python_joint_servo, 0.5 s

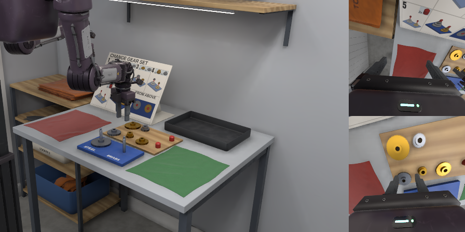R joints 8 -2 -16 75 0 -84 31, 478 -108 85, -1 0 -100, -25 -97 0, 44. L joints 30 -3 8 70 -34 -102 28, 590 212 230, 0 0 -100, 0 -100 0, 110. Torso joints 945. Base. Camera -752 -1012 674, 83 44 -36, 48 -87 5
right.servo_j([0.147, -0.042, -0.275, 1.314, -0.009, -1.472, 0.536])
right.gripper.move(0.044)
left.servo_j([0.530, -0.048, 0.147, 1.223, -0.599, -1.776, 0.486])
left.gripper.move(0.110)
torso.move(0.945)
base.move(0.000, 0.000, 0.000)

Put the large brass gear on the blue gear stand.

right.servo_j([0.451, -0.103, -0.219, 0.845, -0.018, -1.304, 0.508])
left.servo_j([0.526, -0.050, 0.149, 1.231, -0.601, -1.780, 0.486])
